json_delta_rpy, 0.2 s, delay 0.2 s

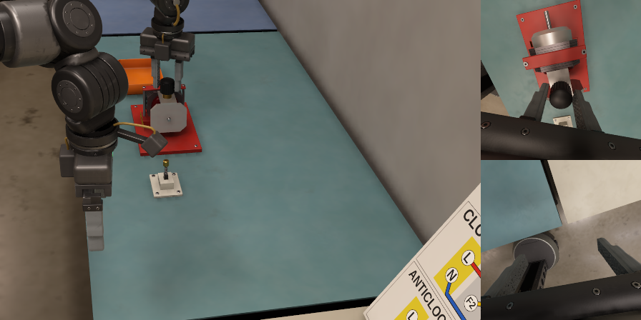R 451 -412 236, 0 0 -100, 0 -100 0, 110. L 579 181 139, 0 0 -100, 94 -33 0, 38. Camera 508 -1218 868, 15 82 -55, 99 -13 7

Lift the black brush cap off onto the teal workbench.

{"left": {"rotation": {"roll": 0.0, "pitch": 0.0, "yaw": 5.7}, "grip": 0.19}}
